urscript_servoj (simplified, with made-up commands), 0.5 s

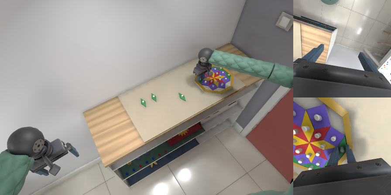R joints 46 59 -54 91 69 -87 29, 775 -504 37, -1 0 -100, 5 100 0, 23. L joints 82 72 -75 122 92 -97 49, 627 396 323, 0 0 -100, 0 100 0, 110. Torso joints 800. Base. Camera 264 186 990, 51 -26 -82, -55 -83 -8
right: servoj([0.7998, 1.0246, -0.9413, 1.5873, 1.1998, -1.5173, 0.4992])
right: rq_move(202)
left: servoj([1.4259, 1.2651, -1.3062, 2.1315, 1.5975, -1.6978, 0.8624])
left: rq_move(0)
set_torso([0.800])
set_base([0.000, 0.000, 0.0000])

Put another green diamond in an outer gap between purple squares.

right: servoj([0.8169, 1.0330, -0.9260, 1.6331, 1.2074, -1.5529, 0.5395])
left: servoj([1.4263, 1.2660, -1.3058, 2.1328, 1.5978, -1.6978, 0.8628])
set_base([0.000, 0.000, 0.0001])
